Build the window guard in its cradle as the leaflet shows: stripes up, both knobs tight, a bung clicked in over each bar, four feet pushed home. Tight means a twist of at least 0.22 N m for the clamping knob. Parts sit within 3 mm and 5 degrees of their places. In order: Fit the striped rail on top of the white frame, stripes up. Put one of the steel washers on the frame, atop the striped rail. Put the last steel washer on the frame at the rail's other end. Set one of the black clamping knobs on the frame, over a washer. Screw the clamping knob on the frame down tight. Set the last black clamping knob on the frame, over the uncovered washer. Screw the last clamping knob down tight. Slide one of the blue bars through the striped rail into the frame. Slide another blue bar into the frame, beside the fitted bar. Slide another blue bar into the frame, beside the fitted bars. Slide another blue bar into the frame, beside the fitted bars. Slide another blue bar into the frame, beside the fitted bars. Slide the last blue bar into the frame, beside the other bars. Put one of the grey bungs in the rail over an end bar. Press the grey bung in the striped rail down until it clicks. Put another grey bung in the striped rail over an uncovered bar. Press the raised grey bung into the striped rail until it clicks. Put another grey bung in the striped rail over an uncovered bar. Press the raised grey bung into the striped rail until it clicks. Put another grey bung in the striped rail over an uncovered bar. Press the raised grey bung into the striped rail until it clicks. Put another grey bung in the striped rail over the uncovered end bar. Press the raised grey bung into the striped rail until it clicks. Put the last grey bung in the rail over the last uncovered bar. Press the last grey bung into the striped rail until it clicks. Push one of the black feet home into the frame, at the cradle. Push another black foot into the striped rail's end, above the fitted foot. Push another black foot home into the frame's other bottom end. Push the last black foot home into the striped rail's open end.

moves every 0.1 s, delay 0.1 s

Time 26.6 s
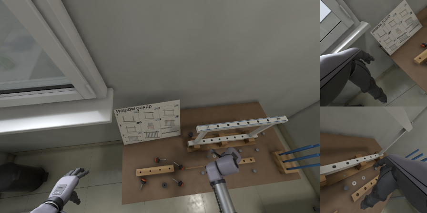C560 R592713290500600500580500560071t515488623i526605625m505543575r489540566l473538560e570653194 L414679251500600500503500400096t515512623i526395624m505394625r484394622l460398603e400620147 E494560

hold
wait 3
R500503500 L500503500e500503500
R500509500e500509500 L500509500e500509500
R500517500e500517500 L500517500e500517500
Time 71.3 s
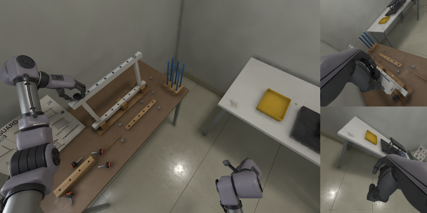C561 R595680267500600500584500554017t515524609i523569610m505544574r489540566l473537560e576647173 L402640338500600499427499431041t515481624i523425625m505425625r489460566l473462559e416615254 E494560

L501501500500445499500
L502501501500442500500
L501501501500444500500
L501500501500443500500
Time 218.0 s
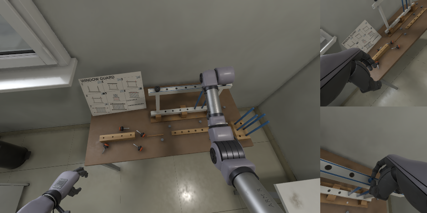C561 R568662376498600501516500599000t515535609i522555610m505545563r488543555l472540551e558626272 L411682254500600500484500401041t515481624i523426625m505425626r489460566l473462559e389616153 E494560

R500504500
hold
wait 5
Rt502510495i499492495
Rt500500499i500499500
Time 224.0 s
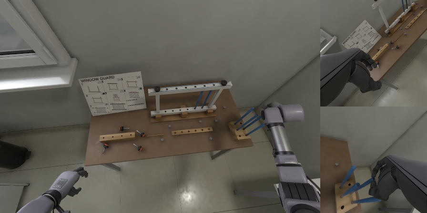C561 R650680336500600500563500578000t515535607i522556609m505544572r489540564l473538557e609632239 L411682254500600500484500401041t515481624i523426625m505425626r489460566l473462559e389616153 E494560

Rt503514493m500500497r500500497
Rt504516492i499486491m500500497r500500497l500500498
Rm500500497l500500498
Rm500500497r500500497l500500498
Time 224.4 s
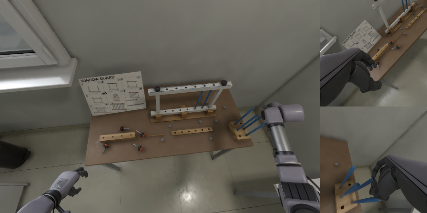C561 R650680336500600500563500578000t514535608i522556609m505544569r489540561l473538555e609632239 L411682254500600500484500401041t515481624i523426625m505425626r489460566l473462559e389616153 E494560

R500501500i499485491m500500497r500501497l500501498
R500494500
R500482500m500500497r500501497l500501498
R500471500
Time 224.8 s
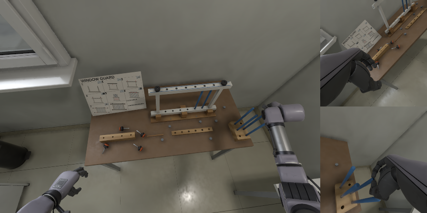C561 R649675336500600500563500578000t514535608i522556610m505544565r488541557l473539553e610631238 L411682254500600500484500401041t515481624i523426625m505425626r489460566l473462559e389616153 E494560

R501465501
R499464506499499500500m500501498r500501499l500501499
R498461516499496500500
R494459527500494500500
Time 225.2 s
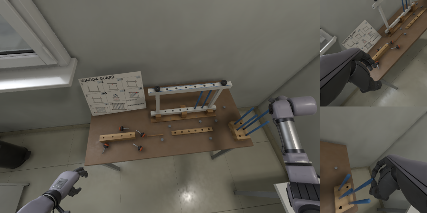C561 R649662339500600500561500579000t514535608i522556610m505545563r488542556l472540552e613627241 L411682254500600500484500401041t515481624i523426625m505425626r489460566l473462559e389616153 E494560

R491458534500494500500
R487458536500494500500
R484458534500493500500
R480455530500493500500
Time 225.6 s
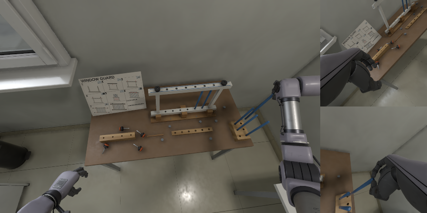C561 R645646352500600500554500584000t514535608i522556610m505545563r488542556l472540551e606620258 L411682254500600500484500401041t515481624i523426625m505425626r489460566l473462559e389616153 E494560

R477454525500494500500
R474455519500494499500
R470453514500494499500
R468454509500494500500
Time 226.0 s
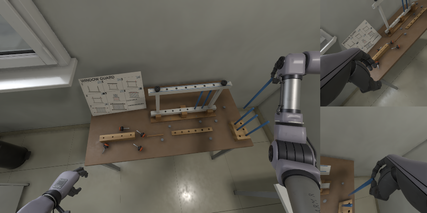C561 R634627361500600500546500589000t514535608i522556610m505545563r488542556l472540551e599613270 L411682254500600500484500401041t515481624i523426625m505425626r489460566l473462559e389616153 E494560

R467455505500494500500
R465457501500494500500
R462458499499495500500
R460460497499495501500
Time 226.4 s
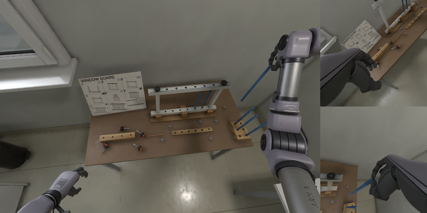C561 R620609362501600500539499592000t514535608i522556610m505545563r488542556l472540551e591608277 L411682254500600500484500401041t515481624i523426625m505425626r489460566l473462559e389616153 E494560

R458460496499495501500
R457463496500495500500
R454465496500495500500
R453469498499494500500
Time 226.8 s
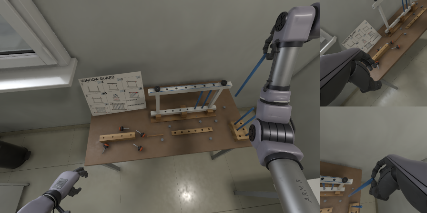C561 R600592361501600501532499595000t514535608i522556610m505545563r488542556l472540551e580603283 L411682254500600500484500401041t515481624i523426625m505425626r489460566l473462559e389616153 E494560

R452471499499495501500
R449474502499495501500
R447479505500495500500
R446484510500495500500
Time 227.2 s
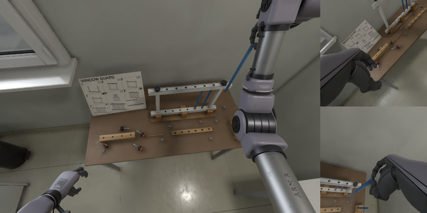C561 R582583361500600500526500597000t514535608i522556610m505545563r488542556l472540551e565597288 L411682254500600500484500401041t515481624i523426625m505425626r489460566l473462559e389616153 E494560

R446490514500496500500
R450498517499496500500
R454506519500496500500
R462514519500496500500t505516492i499485489r500501500l500501499
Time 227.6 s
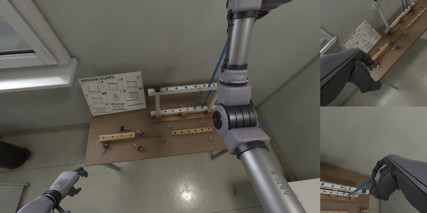C561 R562581368500600500520500598000t514535608i522556610m505545563r488542556l472540551e550591290 L411682254500600500484500401041t515481624i523426625m505425626r489460566l473462559e389616153 E494560

R472521517500497500500
R484522512500498500500
R492520507501498501500
R496514503
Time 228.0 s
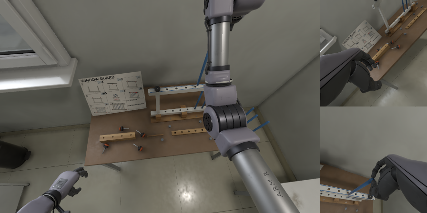C561 R553591374500600500516500599000t515535608i522556610m505545563r488543556l472541551e545593289 L411682254500600500484500401041t515481624i523426625m505425626r489460566l473462559e389616153 E494560

R499506501
hold
hold
R500500500
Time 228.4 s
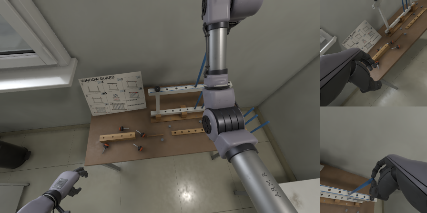C561 R553591374500600500516500599000t515535608i522556610m505545563r488543556l472541551e545594288 L411682254500600500484500401041t515481624i523426625m505425626r489460566l473462559e389616153 E494560

hold
hold
hold
hold
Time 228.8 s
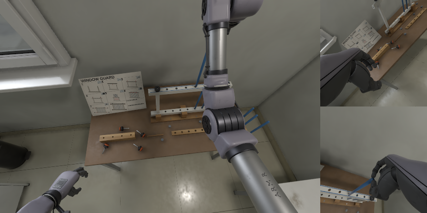C561 R553592374500600500516500599000t515535608i522556610m505545563r488543556l472541551e545594288 L411682254500600500484500401041t515481624i523426625m505425626r489460566l473462559e389616153 E494560

hold
R500501502
R500503503
R501504504
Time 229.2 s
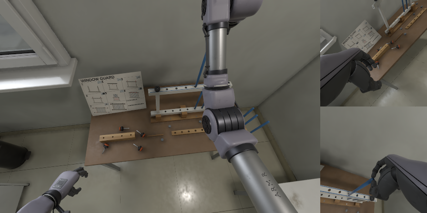C561 R553592375500600500516500599000t515535608i522556610m505545563r488543556l472541551e545594288 L411682254500600500484500401041t515481624i523426625m505425626r489460566l473462559e389616153 E494560

R501504503
R501504503
R500505502
R500506501
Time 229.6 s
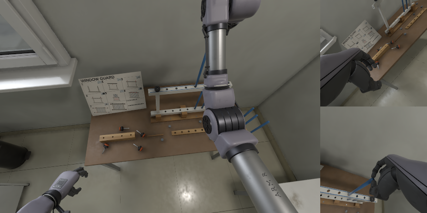C561 R553594376500600500516500599000t515535608i522556610m505545563r488543556l472541551e546595288 L411682254500600500484500401041t515481624i523426625m505425626r489460566l473462559e389616153 E494560

R500506500
hold
hold
hold
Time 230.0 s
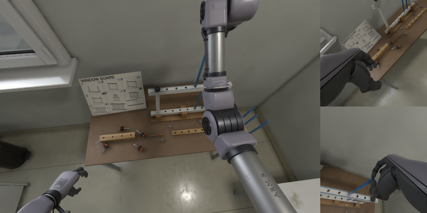C561 R553596376500600500516500599000t515535608i522556610m505545563r488543556l472541551e546596288 L411682254500600500484500401041t515481624i523426625m505425626r489460566l473462559e389616153 E494560

R500508497501500500500
R501517495502500500500
R500532495
R500542498
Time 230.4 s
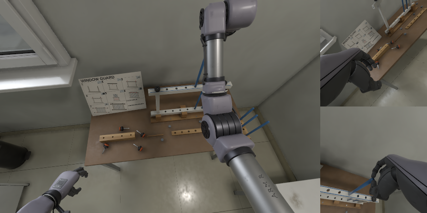C561 R553602374500600502516498599000t515535608i522556610m505545563r488543556l472541550e546603285 L411682254500600500484500401041t515481624i523426625m505425626r489460566l473462559e389616153 E494560

R500550500
R500554500
R500557500
R500557500
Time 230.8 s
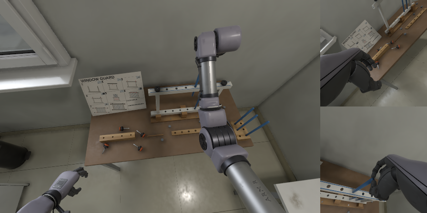C561 R553627374500600502516498599000t515535608i522556610m505545563r488543556l472541550e546615279 L411682254500600500484500401041t515481624i523426625m505425626r489460566l473462559e389616153 E494560

R500555500
R500555500
R500553500
R500551500
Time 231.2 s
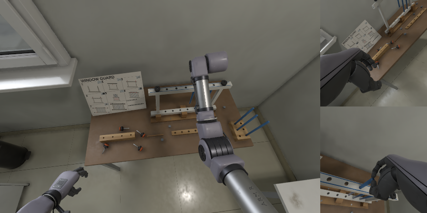C561 R553646374500600502516499599000t515535608i522556610m505545563r488543556l472541550e547624273 L411682254500600500484500401041t515481624i523426625m505425626r489460566l473462559e389616153 E494560

R500540500
R500527500
R501513500
R501505500
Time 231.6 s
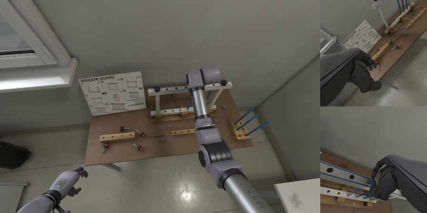C561 R553659374500600502516498599000t515535608i522556610m505545563r488543556l472541550e547627270 L411682254500600500484500401041t515481624i523426625m505425626r489460566l473462559e389616153 E494560

R500500500
Ri499484488
hold
hold
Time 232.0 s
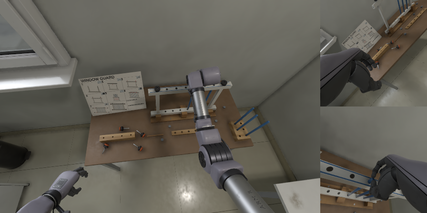C561 R553659374500600502516498599000t515535608i522556610m505545563r488543556l472541550e547627270 L411682254500600500484500401041t515481624i523426625m505425626r489460566l473462559e389616153 E494560

R500502500
R500504500501500500500
R500506500
R500506500
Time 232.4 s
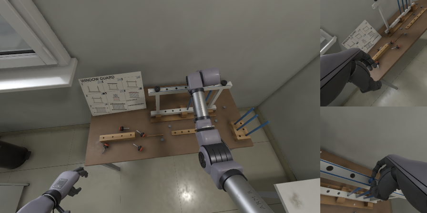C561 R553661374500600503516497599000t515535608i522556610m505545563r488543556l472541550e548628269 L411682254500600500484500401041t515481624i523426625m505425626r489460566l473462559e389616153 E494560

R500506500
R500505500
hold
hold
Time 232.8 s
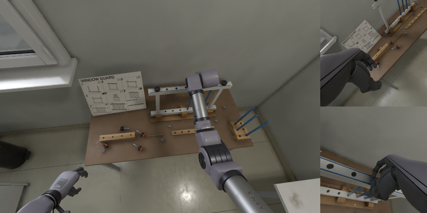C561 R553663374500600503516497599000t515535608i522556610m505545563r488543556l472541550e548628269 L411682254500600500484500401041t515481624i523426625m505425626r489460566l473462559e389616153 E494560

hold
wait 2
R500500500t503508496i499491494
Rt500500499i500499500
Rt500499500i500501500
